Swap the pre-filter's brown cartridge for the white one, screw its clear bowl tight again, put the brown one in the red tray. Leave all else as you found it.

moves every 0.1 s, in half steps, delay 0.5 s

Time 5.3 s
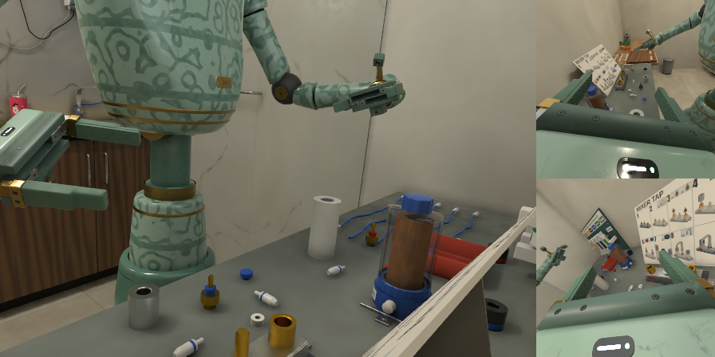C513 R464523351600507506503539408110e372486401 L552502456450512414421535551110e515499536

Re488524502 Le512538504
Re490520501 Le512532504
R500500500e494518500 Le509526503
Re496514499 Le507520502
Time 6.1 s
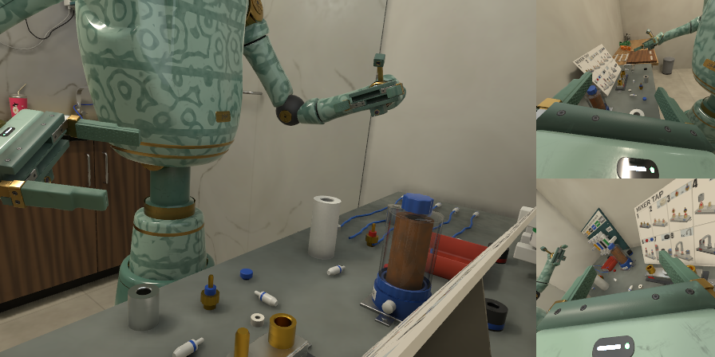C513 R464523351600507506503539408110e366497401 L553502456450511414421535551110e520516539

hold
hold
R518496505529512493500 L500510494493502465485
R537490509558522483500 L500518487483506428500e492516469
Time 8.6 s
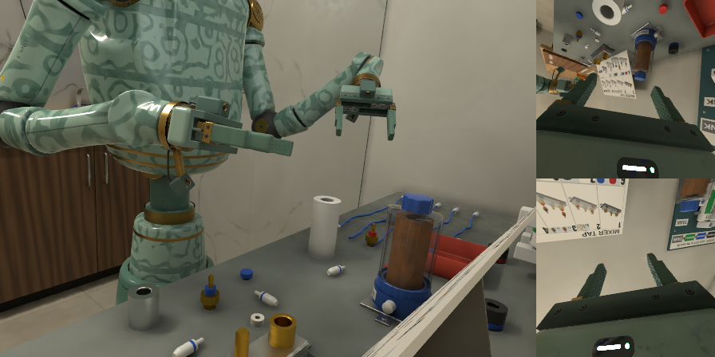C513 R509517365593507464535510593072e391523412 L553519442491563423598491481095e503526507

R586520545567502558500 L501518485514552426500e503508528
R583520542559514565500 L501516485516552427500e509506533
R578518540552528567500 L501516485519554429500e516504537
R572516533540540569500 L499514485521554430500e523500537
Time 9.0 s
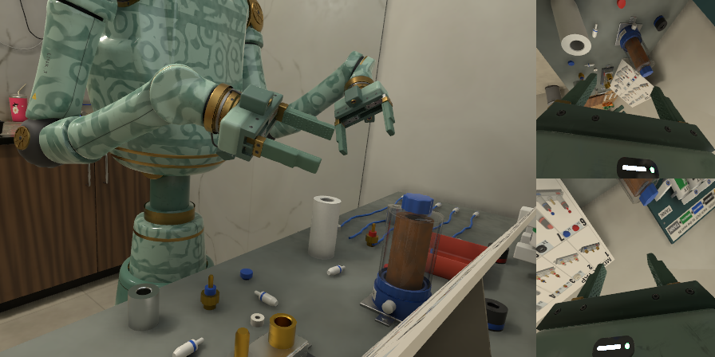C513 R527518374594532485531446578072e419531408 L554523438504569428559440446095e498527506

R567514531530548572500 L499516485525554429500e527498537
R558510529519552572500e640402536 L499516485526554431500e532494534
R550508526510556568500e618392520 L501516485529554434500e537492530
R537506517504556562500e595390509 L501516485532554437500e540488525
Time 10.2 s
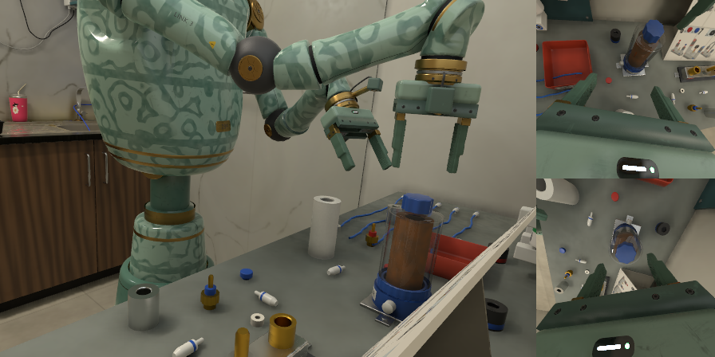C513 R565525393501600500597500478072e496490410 L555533429535573441415499447095e512525522

R499554496
R499556496
R499548498
R499534498
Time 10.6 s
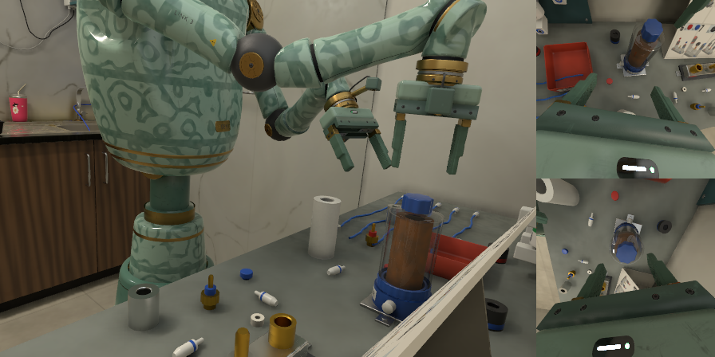C513 R564526392500600500597500476072e496490410 L554533428536573442415500448095e512525522

R499516498
hold
hold
R498500501500500500460
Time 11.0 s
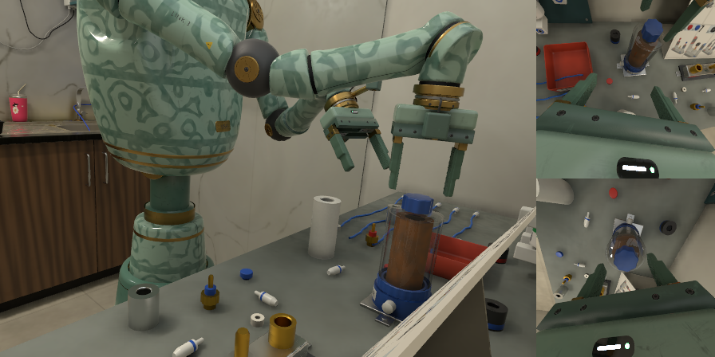C513 R565536392500600500597500476072e495493407 L554533428536573442415500448095e512525522

R498500501498500501460
R500500500500500500460
R501498502500500500490
R501498502500500500490
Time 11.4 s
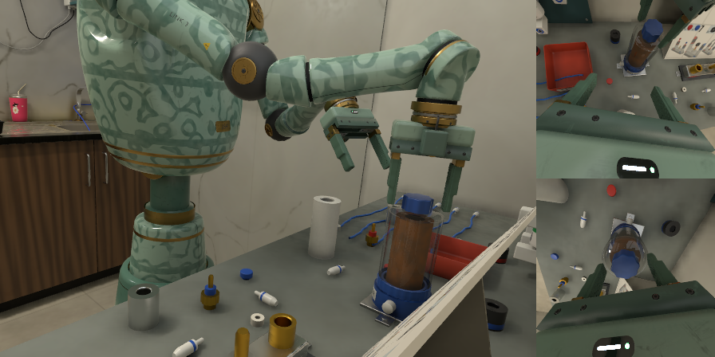C513 R565540391500600500597500476072e494494406 L554533429536573442415500448095e512525522

R500498500500500500490
hold
hold
hold
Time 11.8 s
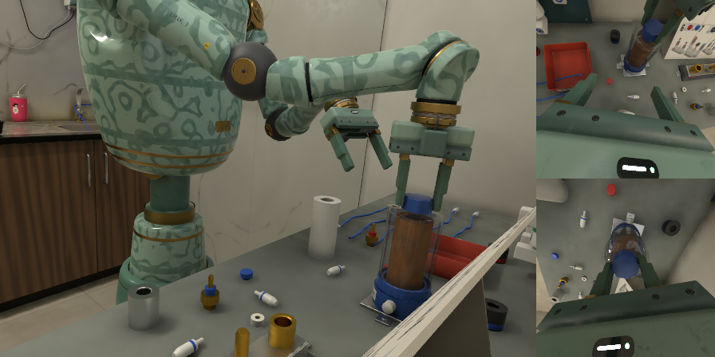C513 R565540391500600500597500476044e494494406 L554533429536573442415500448095e512525522

hold
R503498501500454500500
R502498499500408500500
R502498499502386499500
R503498501502384499500e498492475
R503498501502384499500
R503498501502386499500
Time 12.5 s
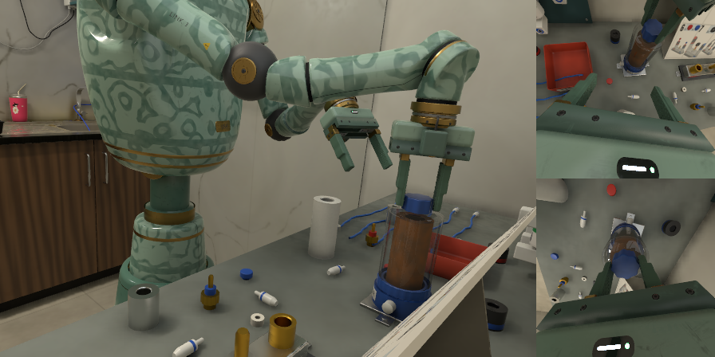C513 R565540391500600500599500487044e494494406 L554533429536573442415500448095e512525522

R503498501502386499500
R503498501502384499500
R503498501502384499500
R501498502502388499500
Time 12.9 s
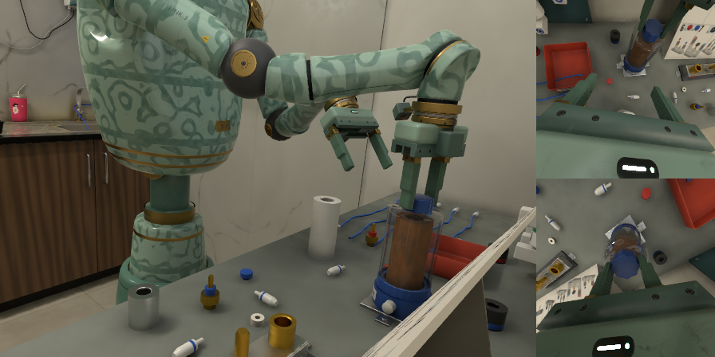C513 R565540392500600500583500555044e493493403 L554533429536573442415500448095e512525522

R501498502502386499500
R501498502503386501500
R501498502503386501500
R500498500504386501500
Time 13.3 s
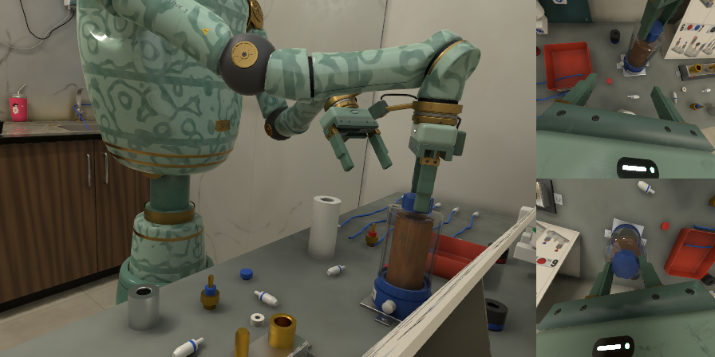C513 R565540392500600499504501600044e493492399 L554533429536573442415500448095e512525522

R500498500504386501500
R500498500503386501500
R500498500503386501500
R500498500501386502500
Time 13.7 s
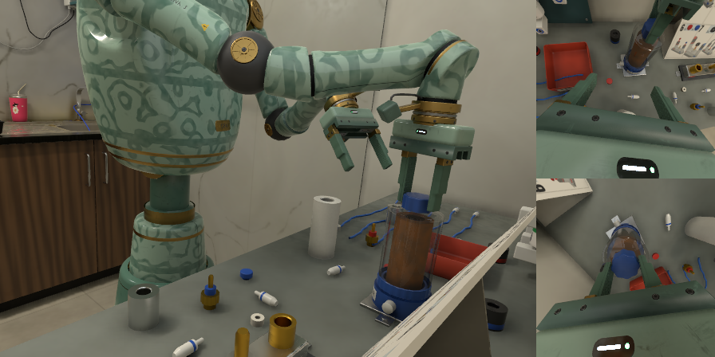C513 R565540392500600499437501578044e493491398 L554533429536573442415500448095e512525522

R500498500501384502500
R499498498501386502500
R499498498501386502500
R499498498501386502500
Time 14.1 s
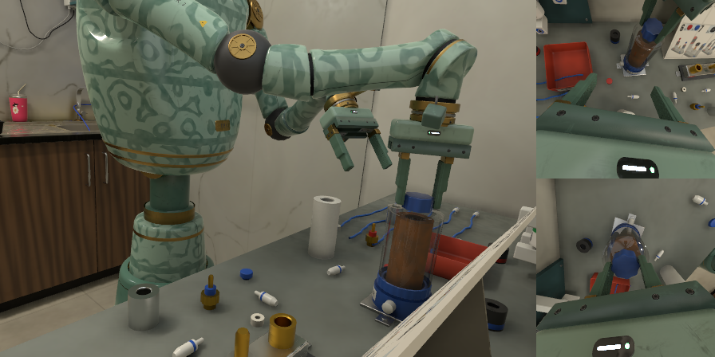C513 R565540392501600500400501507044e492491395 L554533429536573442415500448095e512525522

R499498498500386500500
R501498497500384500500
R501498497500386500500
R501498497500396500517
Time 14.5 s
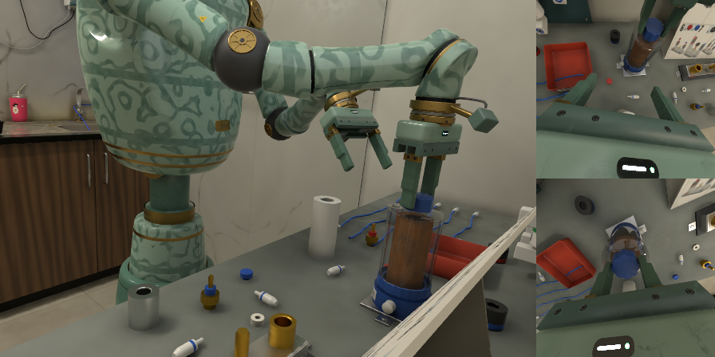C513 R564540392500600500436500423044e492490393 L554533429536573442415500448095e512525522

R501498497500434500500
R500500500502472499500
hold
R498498501500508500500
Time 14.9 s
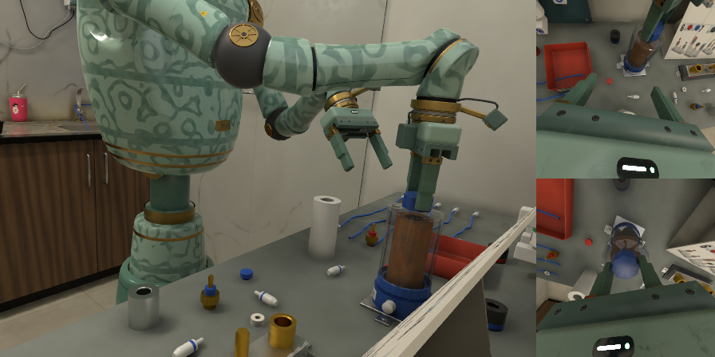C513 R564540392500600500513500401044e492489392 L554533429536573442415500448095e512525522

R500498500498546501500
R503500501498586501500
R503500501500608500500
R501498502499612498500
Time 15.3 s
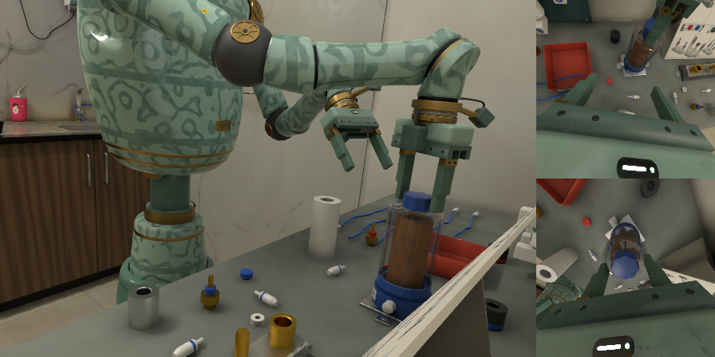C513 R565540392500600500542500409061e492489391 L555533429536573442415500448095e512525522

R498498501497612499500
R498500501498612501500
R498500501498612501500
R498500501500610500500e503502501
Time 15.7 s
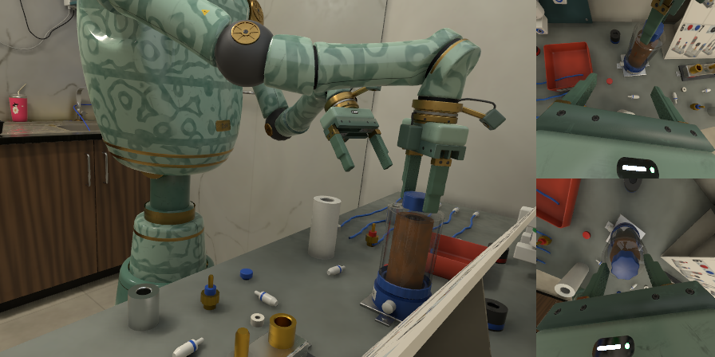C513 R565540392499600500502500400061e493489392 L555533429536573442415500448095e512525522

R500498500500610500500
R500498500498612501500
R499500503498612501500
R499500503500612500500
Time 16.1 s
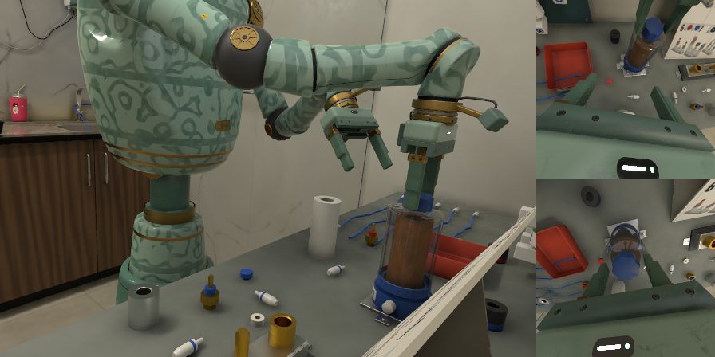C513 R565540392500600500421500438061e492490394 L554533429536573442415500448095e512525522

R500498500500610500500
R499498498498612501500
R498500501498612501500
R499500503500610500500
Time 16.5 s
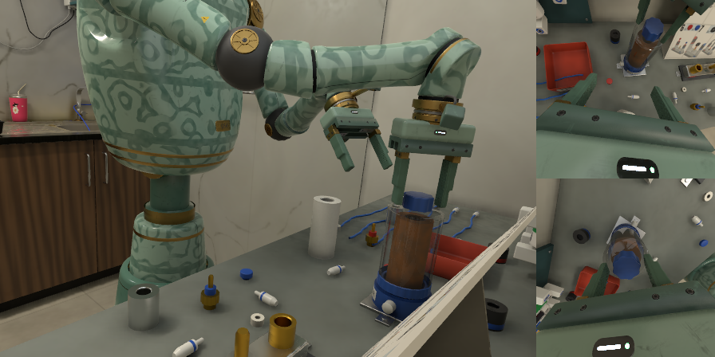C513 R565539392500600500400500504061e493490394 L554533428536573442415500448095e512525522

R500498500500610500500
R500498500498612501500
R498500501498610501500e501504508
R499500503500610500500
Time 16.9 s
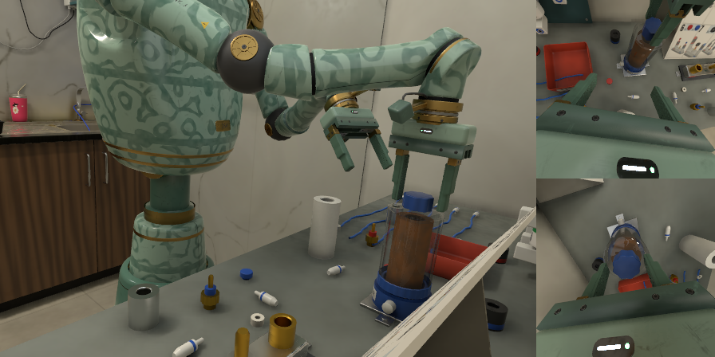C513 R565539392500600500443500582061e493491397 L554533429536573442415500448095e512525522

R500498500500612500500
R500498500498610501500
R498500501498610501500
R498500501500612500500
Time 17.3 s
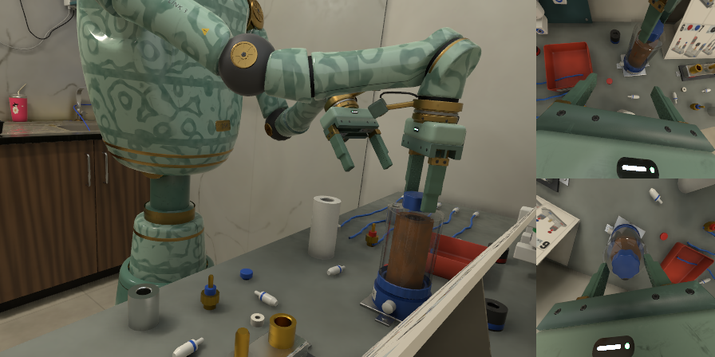C513 R565539392500600500509500600061e493492399 L554533428536573442415500448095e512525522

R500498500500612500500
R500498500498610501500e502500512
R501498502498610501500
R500498500498602501500
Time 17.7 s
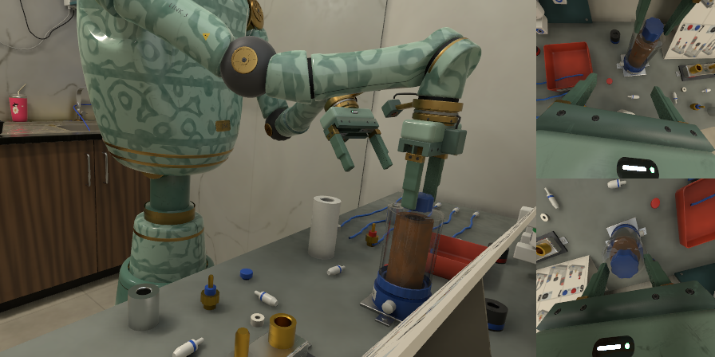C513 R565540392500600500584500554061e494493403 L555533429536573442415500448095e512525522

R500498500497566499500
R499500503499524498500
R498500501
R498500501500500500460
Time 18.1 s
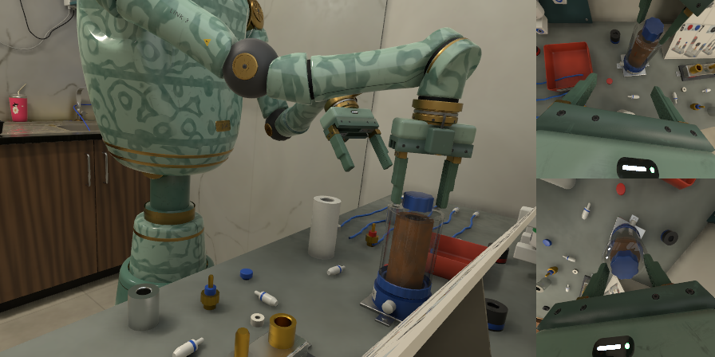C513 R565539392500600500597500476061e494493406 L554533429536573442415500448095e512525522

R500500500500500500460
R500500500500500500460
R502500499500500500490
R500500500500498500490
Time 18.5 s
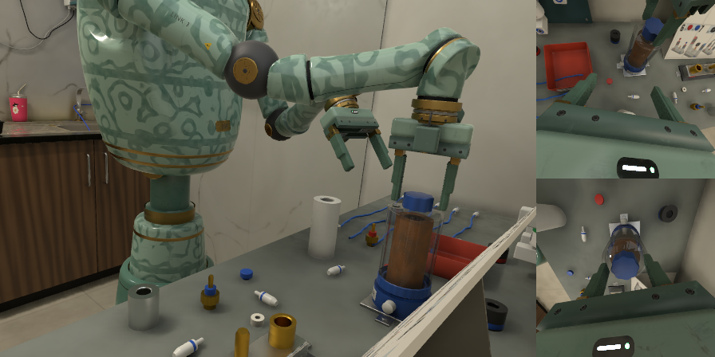C513 R565539392501600500585500448061e494493407 L554533429536573442415500448095e512525522

R500500500500498500490
hold
hold
hold
hold
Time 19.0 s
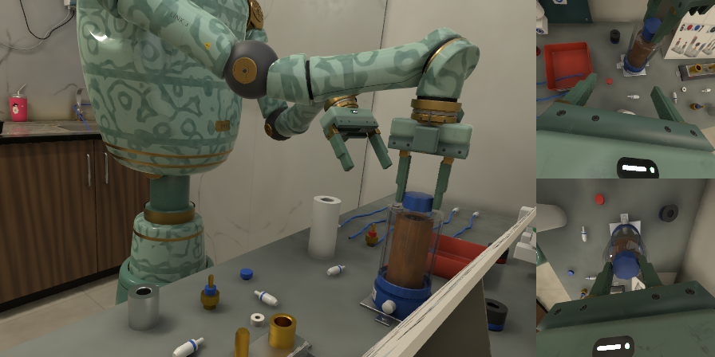C513 R565539392500600500585500448045e494493407 L554533429536573442415500448095e512525522

R500498500500454500500
R500498500500408500500
R500498500500388500500
R500498500500384500500
R502498499502384499500e498496475
R502498499502382499500
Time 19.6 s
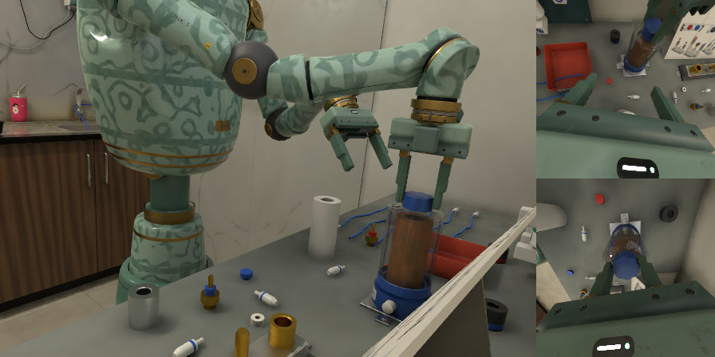C513 R565539392500600500591500459045e494494407 L554533429536573442415500448095e512525522

R502498499502384499500
R502498499502384499500
R502498499502384499500
R502498499502386499500
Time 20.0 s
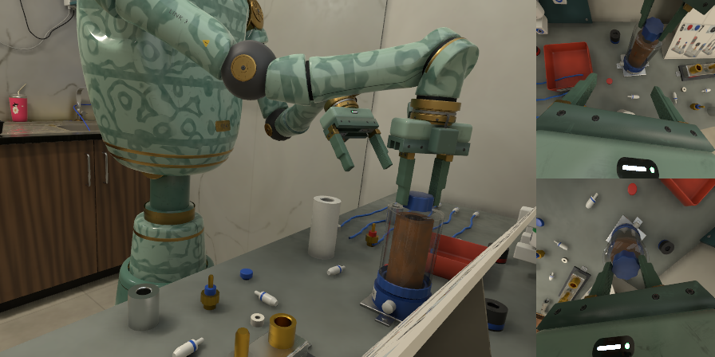C513 R565539392500600500592500539045e493494403 L554533429536573442415500448095e512525522

R502498499502384499500
R502498499502384499500
R502498499504382499500
R502498499504384499500
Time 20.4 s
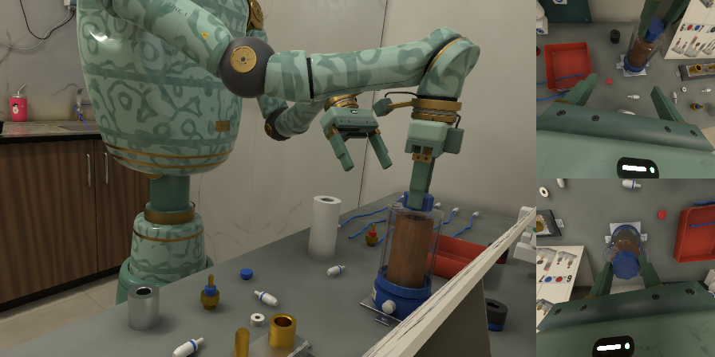C513 R565539392499600500533500594045e493493400 L554533429536573442415500448095e512525522

R502498499504384501500
R502498499503386501500
R502498499503384501500
R502498499503382503500
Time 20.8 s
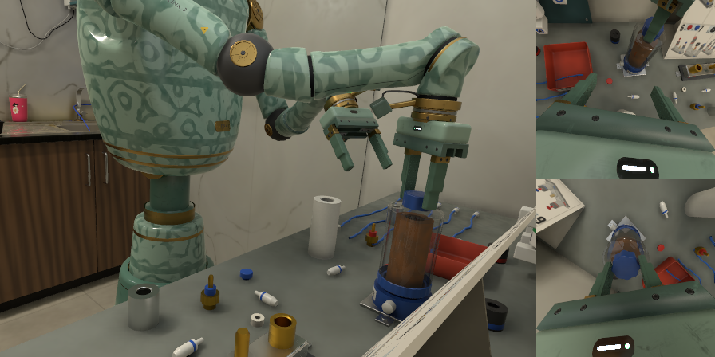C513 R565539392500600499452501588045e493492397 L554533429536573442415500448095e512525522

R502498499501384504500
R502498499501386502500
R502498499501384502500
R502498499501384502500
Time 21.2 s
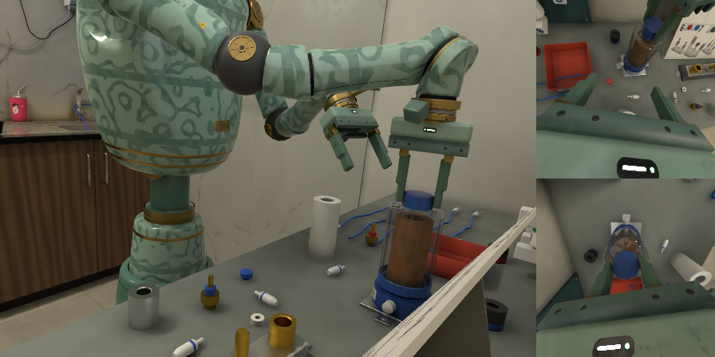C513 R565539392501600499403501523045e492492395 L554533429536573442415500448095e512525522

R502498499500384500500
R502498499500384500500
R502498499500384500500
R500498500500392500517
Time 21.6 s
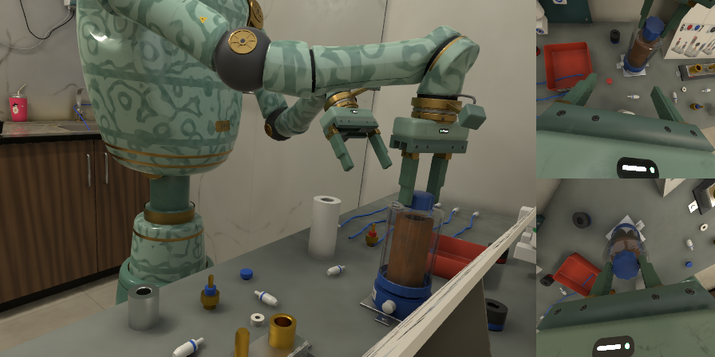C513 R565539392501600500412501452045e492490394 L554533429536573442415500448095e512525522

R500500500500430500500
R500500500500472500500
hold
R500498500500508500500
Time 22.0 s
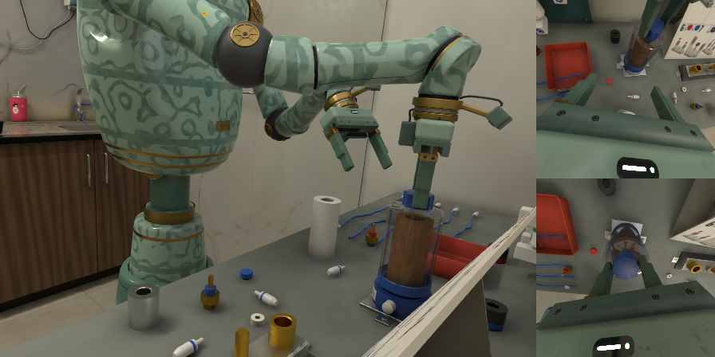C513 R565539392500600500476500403045e493489392 L554533429536573442415500448095e512525522

R500498500500548500500
R498498501499588498500
R498500501499610498500
R498500501498614501500e500498500
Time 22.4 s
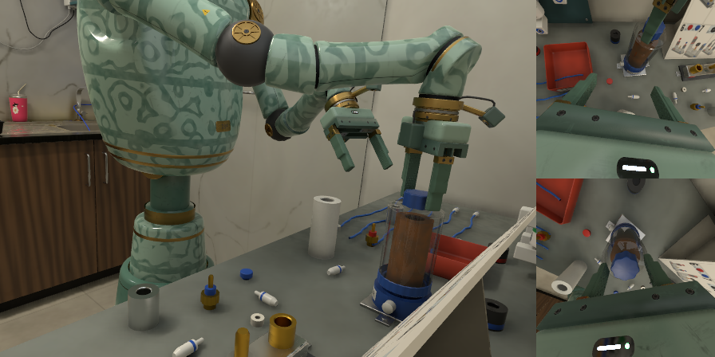C513 R565539392500600500518500402062e493488392 L555533429536573442415500448095e512525522

R499500503500614500500
R500498500500616500500
R500498500498616501500
R499498503498614501500
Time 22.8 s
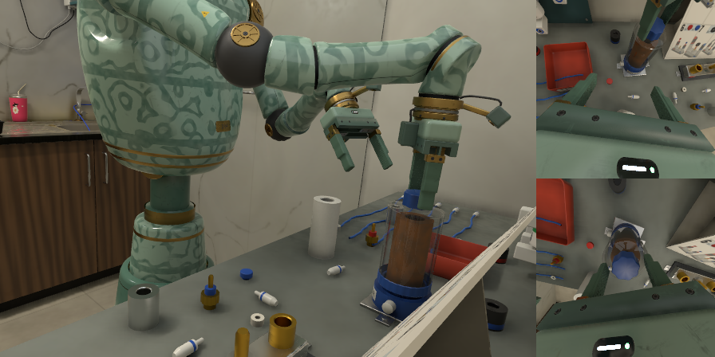C513 R565539392500600500465500406062e492490392 L554533429536573442415500448095e512525522

R498500501498612501500
R498500501500614500500
R498500501500614500500
R500498500500614500500
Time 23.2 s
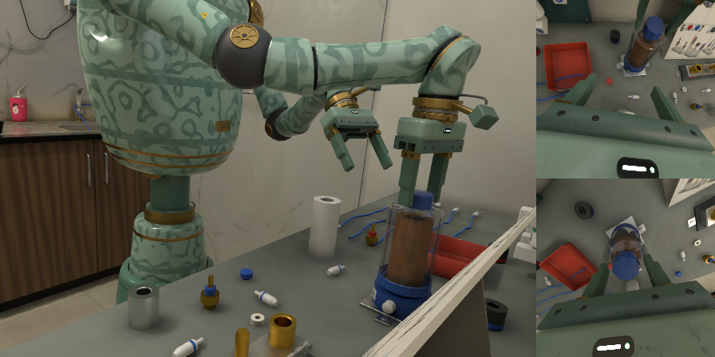C513 R565539392500600500411500454062e492489392 L554533428536573442415500448095e512525522

R500498500498614501500
R498500501498616501500
R498500501500614500500
R500500500500614500500
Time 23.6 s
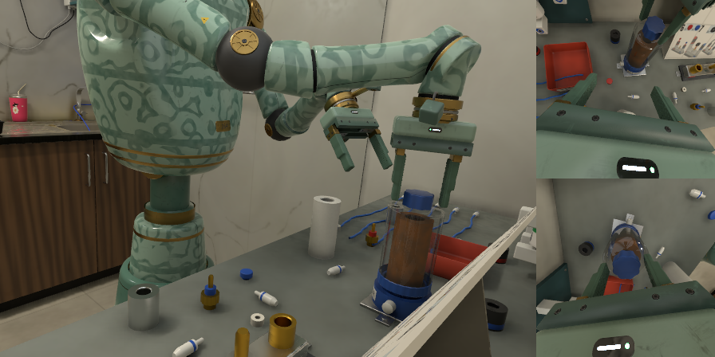C513 R565539392500600500406500534062e493490394 L554533429536573442415500448095e512525522

R500498500498614501500
R498498501498614501500
R499498503500616500500
R500500500500614500500
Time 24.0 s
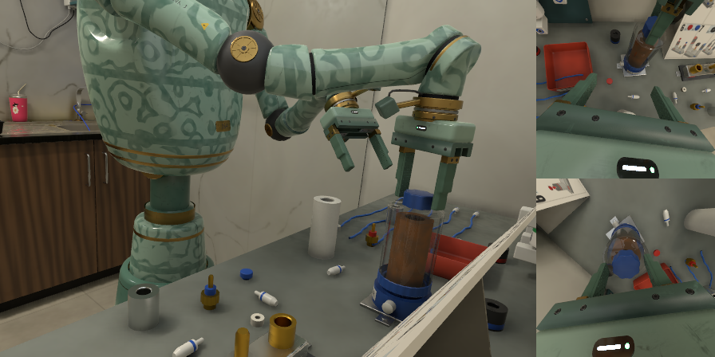C513 R565539392500600500472500596062e493492397 L554533429536573442415500448095e512525522

R500500500498614501500
R498500501498612501500
R499498503498614501500e502502512
R500498500498614501500
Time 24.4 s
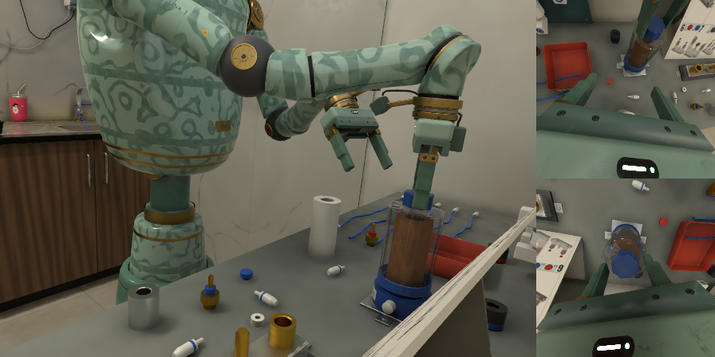C513 R565538392500600500553500585062e493493400 L554533429536573442415500448095e512525522

R500498500497614499500
R500498500499608498500
R498498501500568500500
hold
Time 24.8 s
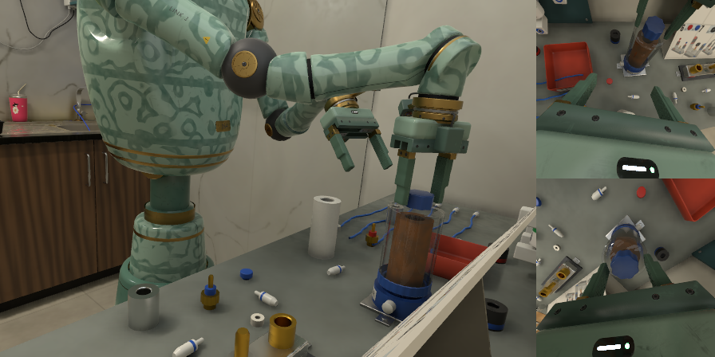C513 R565539392500600500598500518062e494493404 L554533429536573442415500448095e512525522

R500500500500504500500
R500500500500500500460
R500500500500500500460
R500498500500498500460
